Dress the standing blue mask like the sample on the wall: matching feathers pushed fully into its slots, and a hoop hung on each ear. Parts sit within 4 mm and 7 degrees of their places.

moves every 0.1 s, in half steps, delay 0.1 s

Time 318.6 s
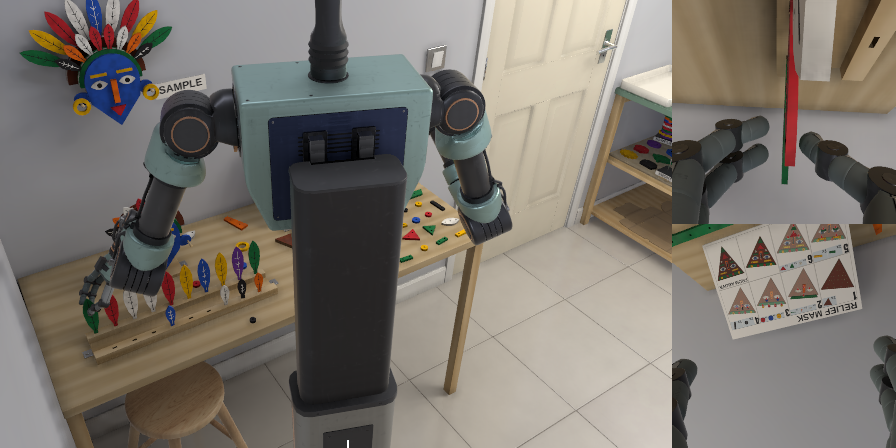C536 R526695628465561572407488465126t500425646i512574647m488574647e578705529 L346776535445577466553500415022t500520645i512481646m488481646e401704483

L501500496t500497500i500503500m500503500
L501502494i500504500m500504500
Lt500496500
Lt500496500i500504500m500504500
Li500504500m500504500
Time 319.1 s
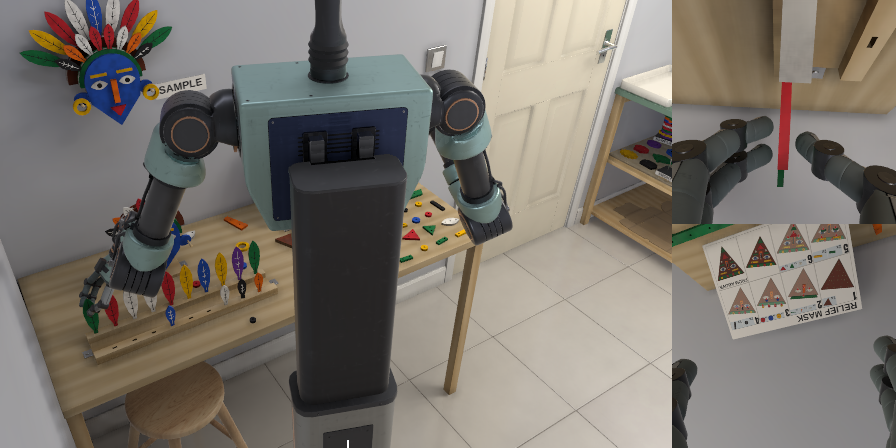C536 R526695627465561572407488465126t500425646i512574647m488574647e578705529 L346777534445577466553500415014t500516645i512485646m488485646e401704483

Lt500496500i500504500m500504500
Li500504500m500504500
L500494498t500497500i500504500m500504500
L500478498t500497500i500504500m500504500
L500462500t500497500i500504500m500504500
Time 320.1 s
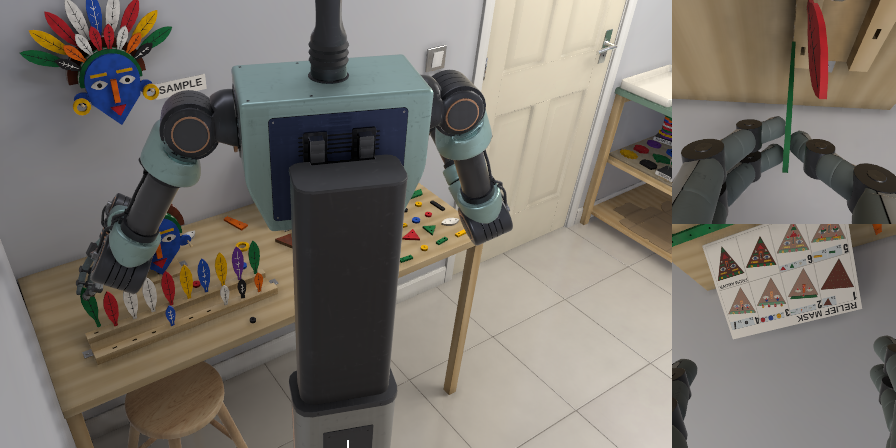C536 R526695627465561572407488465126t500425646i512574647m488574647e578705529 L342767542455585473553501415000t500510645i512494647m488494646e391699483

L462476563518500469500t500480489
L462476565518500467500t500480490i500514493m500515493
L460476564518500467500i500515493
L461474560520500470500
L467474552520500470500
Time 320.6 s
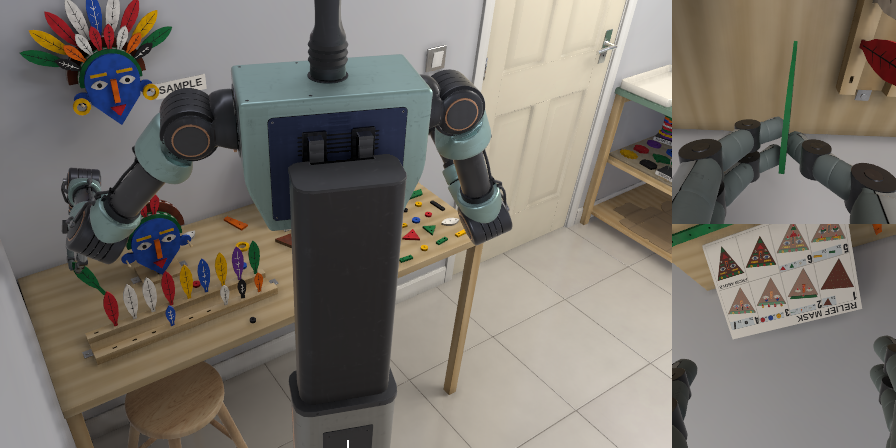C536 R526695628465561572407488465126t500425646i512574647m488574647e578705529 L332762559482598488553499415000t500509644i512493646m488493646e379690497

L473472543520500470500
L481470535522500470500
L484468531523500473500
L489466530525500473500
L491466531525498473500
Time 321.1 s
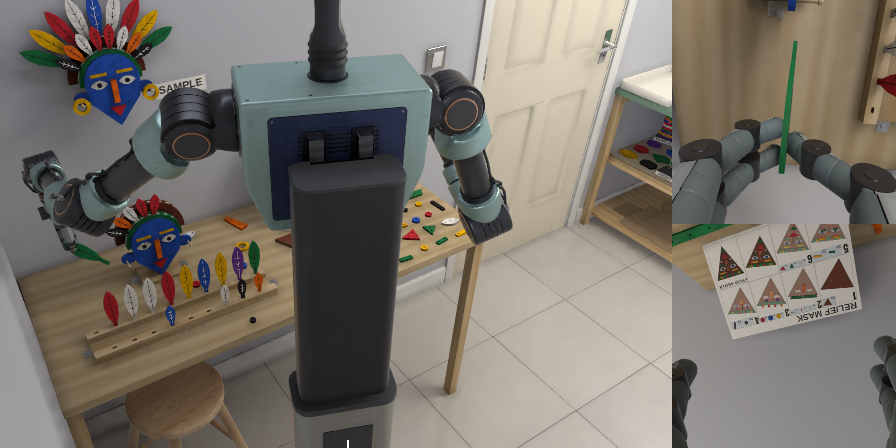C536 R526695627465561572407488465126t500425646i512574647m488574647e578705529 L327755570509599508553502415000t500508644i512493646m488493646e372682505

L492468533523498473500
L492470533523498475500
L497474530522498479500
L501482521516500485500
L507490514508500492500
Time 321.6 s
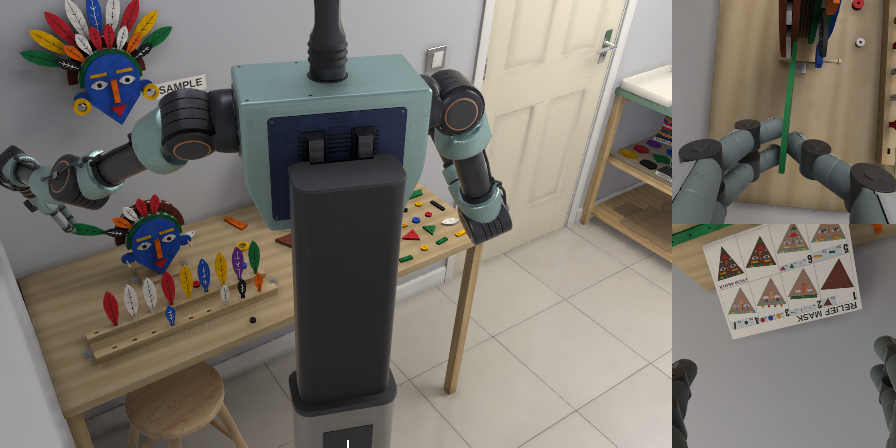C536 R526695628465561572407488465126t500425646i512574647m488574647e578705529 L325748579529592527555507417000t500508644i512493646m488493646e369674516

hold
hold
hold
hold
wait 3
L506500499
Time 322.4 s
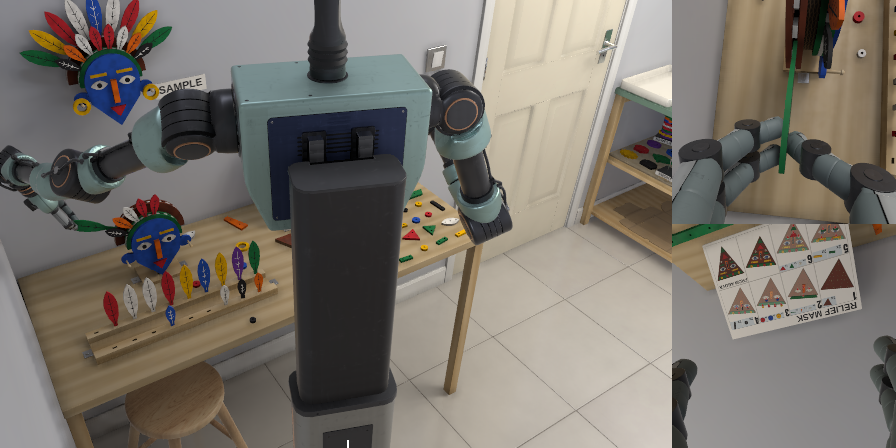C536 R526695627465561572407488465126t500425646i512574647m488574647e578705529 L326748580531591528555507417000t500508644i512493646m488493646e370673517

L508500502
L507500504
L509500504
L512502503
L514504503
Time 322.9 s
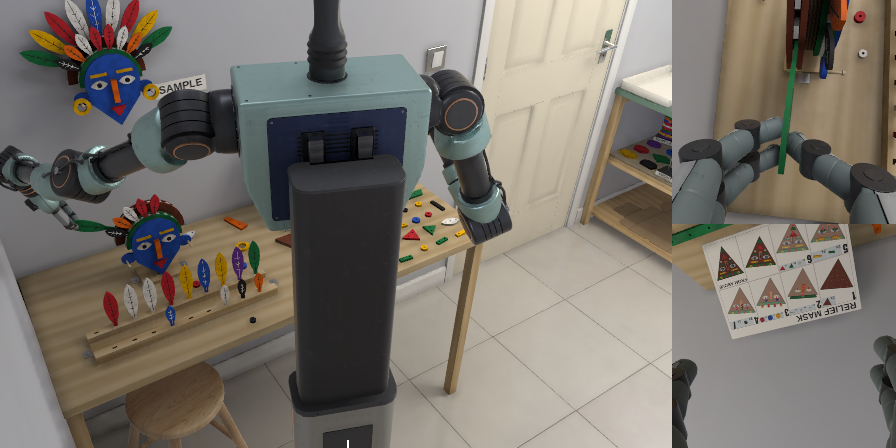C536 R526695627465561572407488465126t500425646i512574647m488574647e578705529 L326748580530591528555507417000t500508644i512493646m488493646e370674517

L515504506
L518504509
hold
hold
L512500503
L504496499
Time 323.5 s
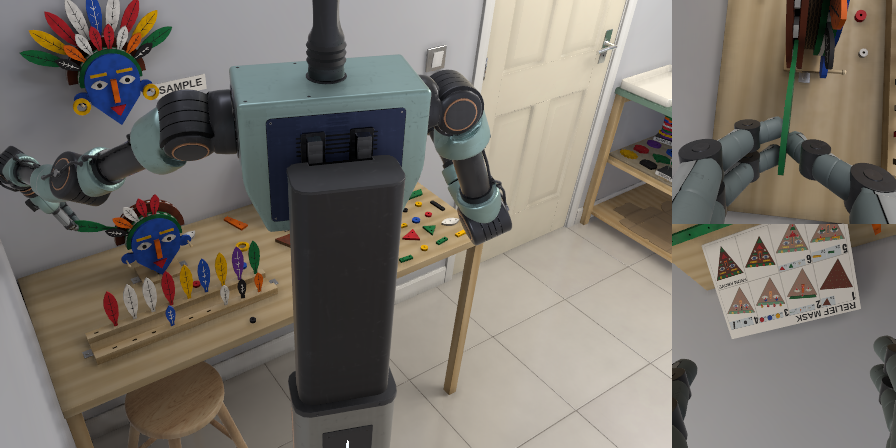C536 R526694627465561572407488465126t500425646i512574647m488574647e578705529 L326748580530591528556507417000t500508644i512493646m488493646e370674517

L504496501
L505496503
L508498502t500482491m500516492
L510500502
L512502503
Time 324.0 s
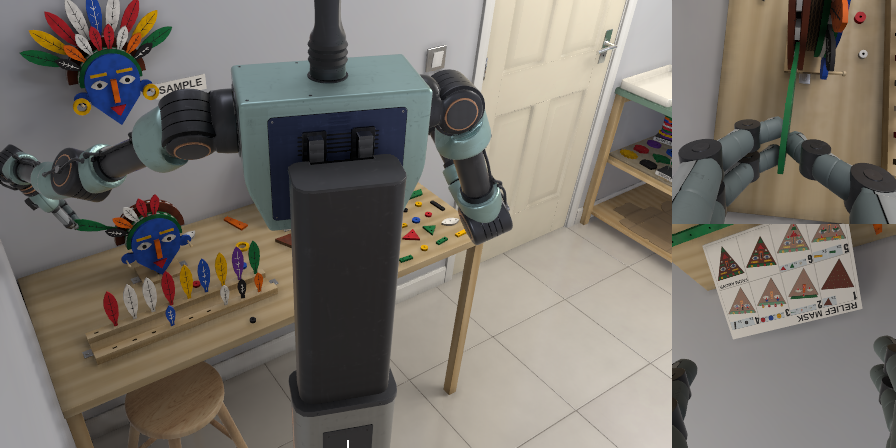C536 R526695627466561572407488465126t500425646i512574647m488574647e578705529 L326748581530591528555507417000t500508644i512493646m488493646e370673518

L514502503
L517504506
L519504507
L518504509
hold
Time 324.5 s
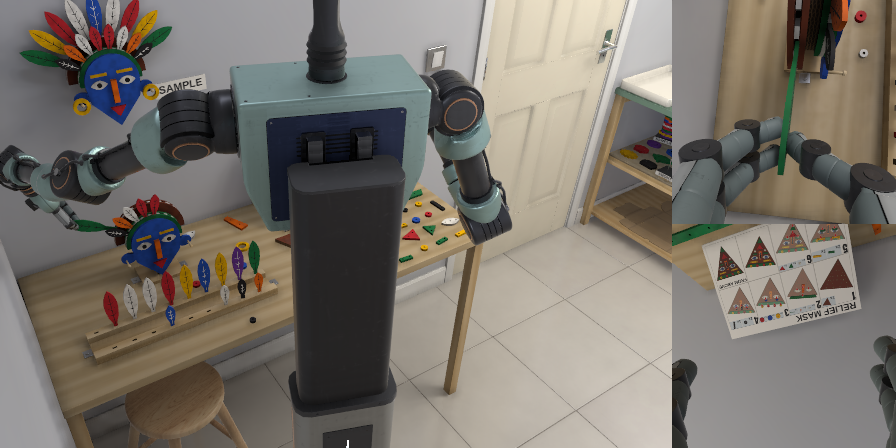C536 R526694627465561572407488465126t500425646i512574647m488574647e578705529 L326748580530591528555507417000t500508644i512493646m488493646e370674517

hold
hold
L510500502
L503496497
L503496497
hold
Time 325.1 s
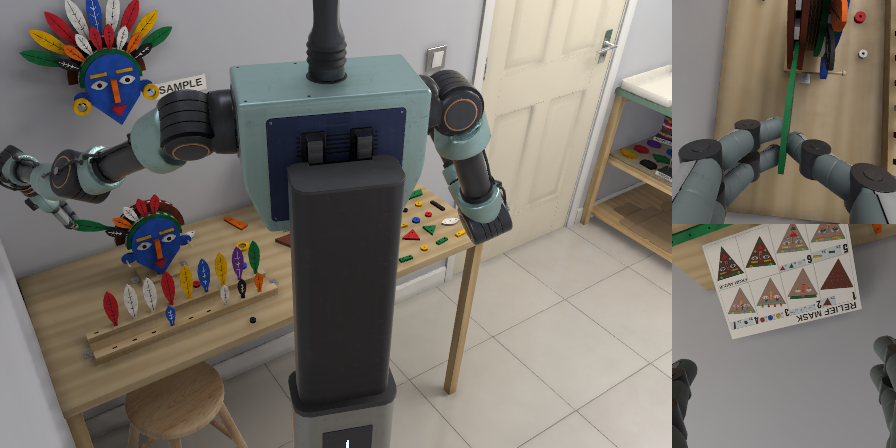C536 R526695627466561572407488465126t500425646i512574647m488574647e579705529 L326748581531591528555507417000t500508644i512493646m488493646e370673518

hold
hold
L504500501
L505500503
L507500506
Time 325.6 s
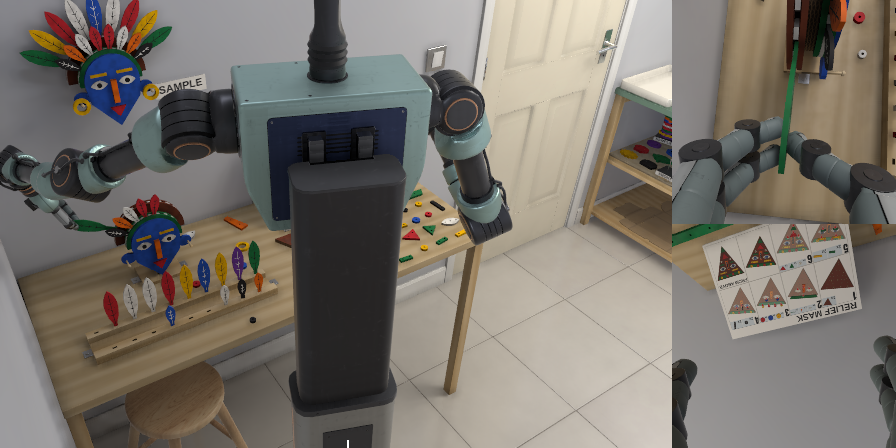C536 R526695627466561572407488465126t500425646i512574647m488574647e578705529 L326748581531591528555507417000t500508645i512493646m488493646e370673519

hold
L510502502
L514502503
L515504506
L517504508
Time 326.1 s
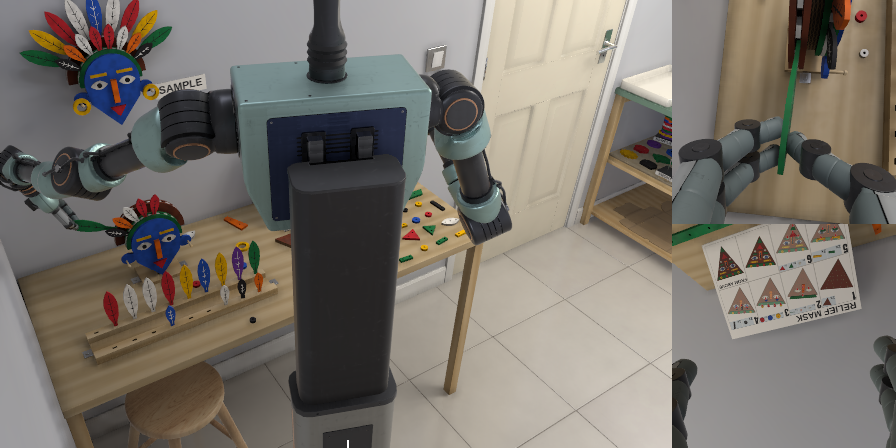C536 R526694627465561572407488465126t500425646i512574647m488574647e578705529 L326748581530591528555507417000t500508644i512493646m488493646e370673519

L518504509
hold
hold
hold
L510500502
L504496499
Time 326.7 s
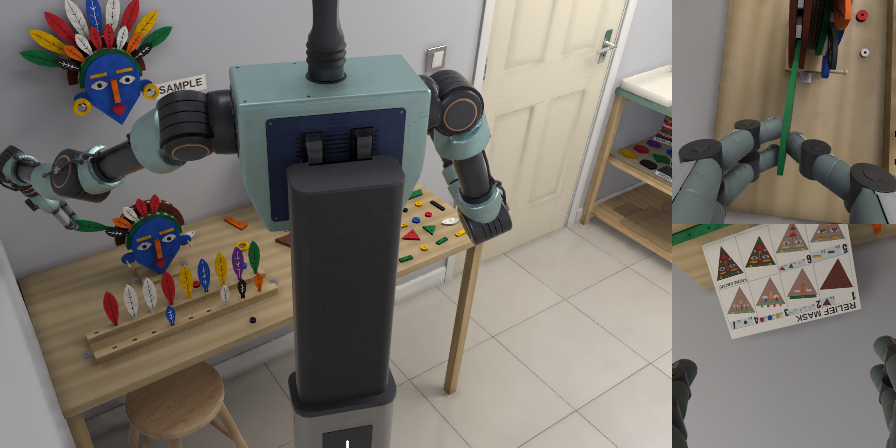C536 R526694627465561572407488465126t500425646i512574647m488574647e579705529 L326748581530591528555507417000t500508644i512493646m488493646e370673519

L502496499
hold
hold
hold
L501496496
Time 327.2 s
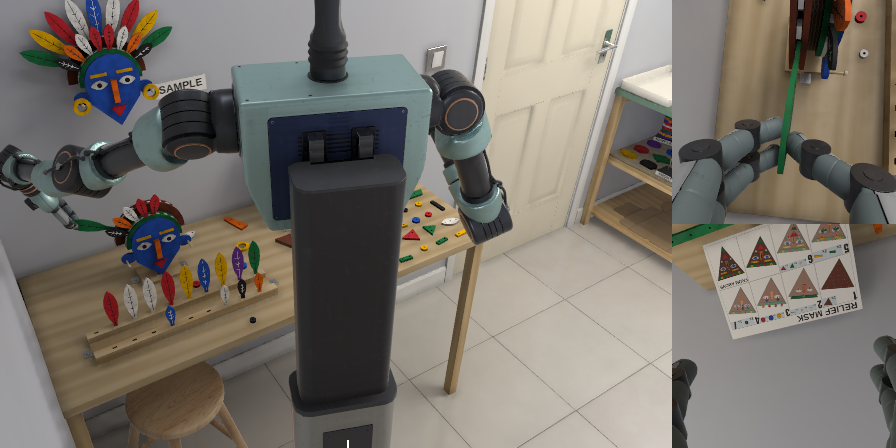C536 R526695627466561572407488465126t500425646i512574647m488574647e578705529 L326748581531591528555507417000t500508644i512493646m488493646e370672520

L497492495
L496490493
L496492491
hold
L501496496
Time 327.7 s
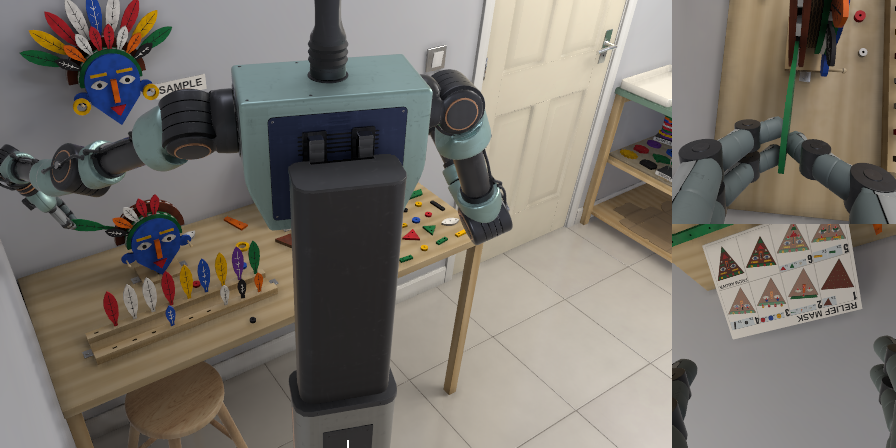C536 R526695628465561572407488465126t500425646i512574647m488574647e578705529 L325747580531591528555507417000t500508645i512493646m488493646e369671519

hold
hold
hold
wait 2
L505496497
hold
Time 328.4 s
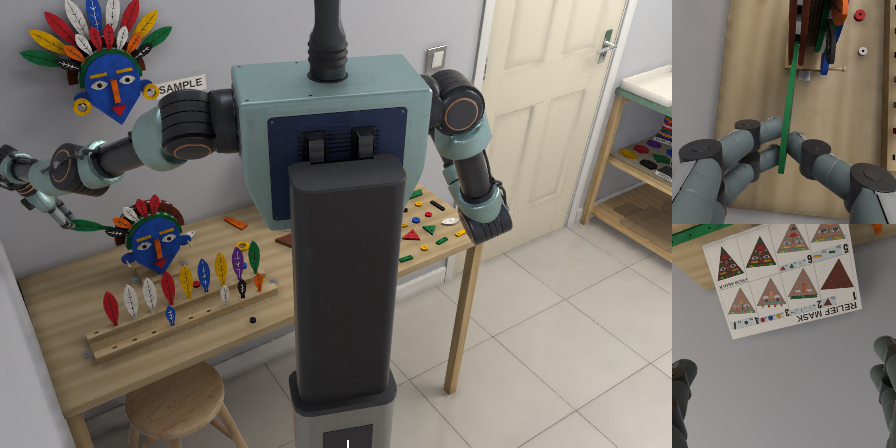C536 R526695627465561572407488465126t500425646i512574647m488574647e578705529 L325747580531591528555507417000t500508645i512493646m488493646e369671519

hold
L502496499
hold
hold
L506496499
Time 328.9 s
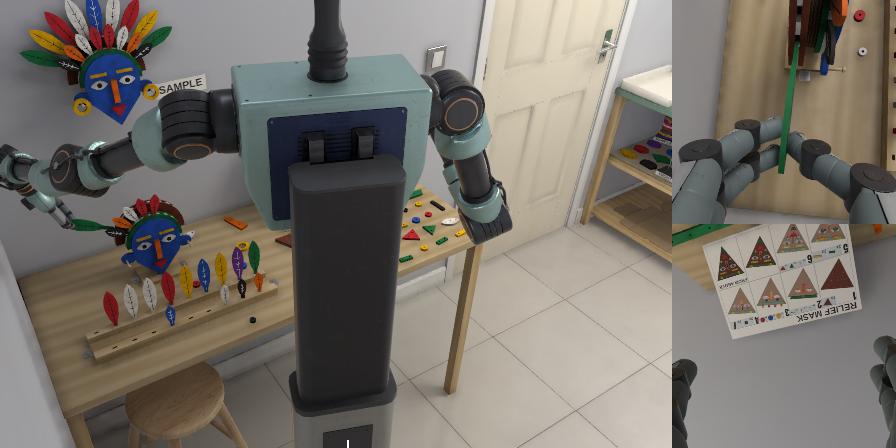C536 R526695627465561572407488465126t500425646i512574647m488574647e578705529 L324747580531591528555507417000t500508645i512493646m488493646e369671519

L508496502
L508498500
L508500500
L508500500
L508500502
